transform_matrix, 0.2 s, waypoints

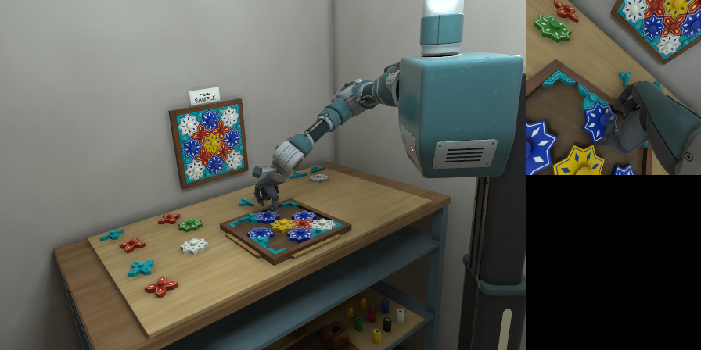R 463 -344 53, 2 0 -100, 68 -74 1, 14, tips 18 26 106, 18 67 108, 6 44 65, -10 42 57, -22 41 52. Base. Camera 292 830 580, 14 -93 -33, -99 -12 -8
matrix: 0.736 0.677 0.015 0.463 0.677 -0.736 -0.005 -0.344 0.008 0.014 -1.000 0.053; gripper: 0.014; thumb: 0.018 0.026 0.106; index: 0.018 0.067 0.108; middle: 0.006 0.044 0.065; ring: -0.010 0.042 0.057; little: -0.022 0.041 0.052
base: 0.000 0.000 0.000

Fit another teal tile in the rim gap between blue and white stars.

matrix: 0.751 0.660 0.014 0.467 0.660 -0.751 -0.004 -0.375 0.008 0.012 -1.000 0.064; gripper: 0.012; thumb: 0.018 0.028 0.106; middle: 0.006 0.044 0.071; ring: -0.010 0.040 0.063; little: -0.022 0.040 0.056
